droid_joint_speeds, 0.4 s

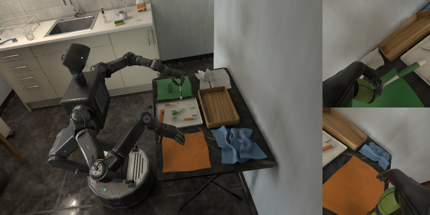R joints 65 61 -47 115 -120 87 -136, 495 -286 125, 0 0 -100, 100 0 0, 96, tips 15 -12 123, 21 106 124, 4 106 125, -13 107 122, -28 104 102. L joints 65 58 -64 109 41 -67 54, 567 265 68, 21 1 -98, -98 -2 -21, 6, tips 14 -37 124, 24 -57 125, 6 -58 125, -10 -43 56, -22 -42 51. Torso joints 253. Base. Camera 575 -1039 1029, -10 74 -66, 99 0 -15

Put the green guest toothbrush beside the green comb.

[0.00, 0.00, 0.00, 0.00, 0.00, 0.00, 0.00, 0.00, 0.000, 0.000, 0.000, 0.000, 0.000, 0.000, 0.000, 0.000, 0.000, 0.000, 0.000, 0.000, 0.000, 0.000, 0.000, -0.15, 0.46, 0.08, 0.14, 0.24, 0.31, -0.21, 1.00, 0.000, 0.000, 0.000, 0.000, 0.000, 0.000, 0.000, 0.000, 0.000, 0.000, 0.000, 0.000, 0.000, 0.000, 0.000, 0.001, 0.000, 0.000, 0.000]
